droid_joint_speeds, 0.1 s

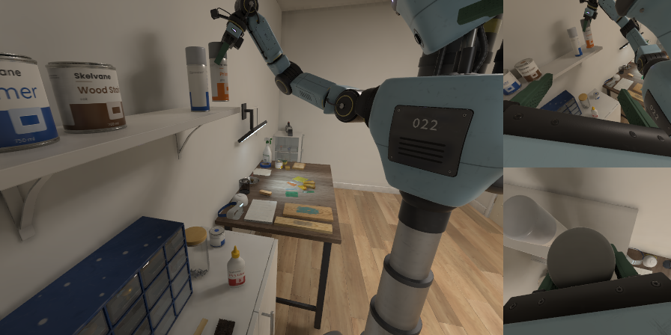R joints 4 102 47 82 -91 110 13, 322 -610 796, 51 -15 -85, -31 -95 -2, 65. L joints 75 31 -13 128 -73 76 -10, 275 67 826, 10 -97 -22, -90 1 -43, 110. Torso joints 551. Camera 656 234 708, -46 -82 -34, -87 49 -1

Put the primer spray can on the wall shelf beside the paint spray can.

[-0.16, 0.07, -0.08, -0.23, 0.03, -0.23, -0.15, 0.49, 0.01, -0.01, -0.01, 0.00, -0.01, 0.00, 0.01, 0.00, 0.000]
